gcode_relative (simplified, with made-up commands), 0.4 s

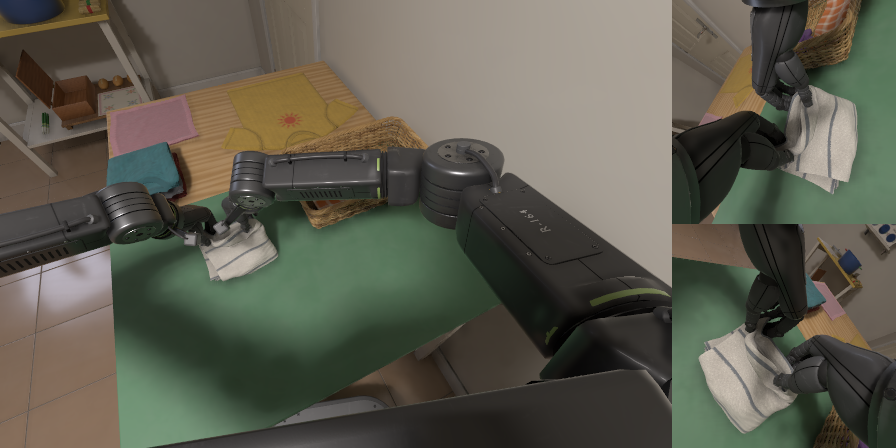R 506 129 883, -11 -9 -99, 75 65 -14, 0, tips 14 41 104, 18 55 105, 3 52 106, -10 48 102, -23 49 91. L 484 208 883, -13 4 -99, -93 33 14, 2, tips 13 -41 104, 18 -55 105, 3 -56 105, -11 -49 103, -23 -51 92. Base. Head -8 55. Camera 126 -8 1412, 57 -8 -82, -14 -99 0

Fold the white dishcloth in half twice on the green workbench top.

T1 G91 G1 X24.1 Y7.4 Z-14.3 A1.0 B-0.7 C0.0 S0.0
T2 G91 G1 X24.4 Y8.0 Z-13.8 A-0.2 B-0.8 C-0.1 S0.0
